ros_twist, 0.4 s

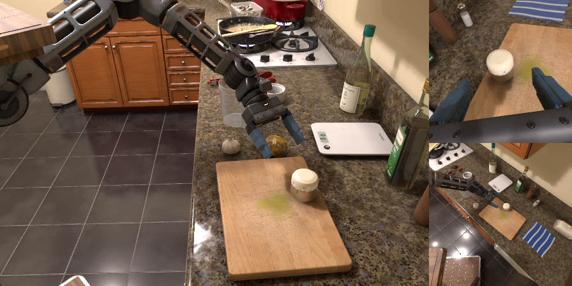R 769 -495 1031, -18 -81 -56, -98 22 0, 94. Camera 170 -873 1530, 57 59 -58, 71 -71 -3

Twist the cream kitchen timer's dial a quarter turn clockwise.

twist: {linear: {x: 0.011, y: 0.039, z: 0.020}, angular: {x: 0.00, y: 0.00, z: 0.00}}
gripper: {position: 0.094}
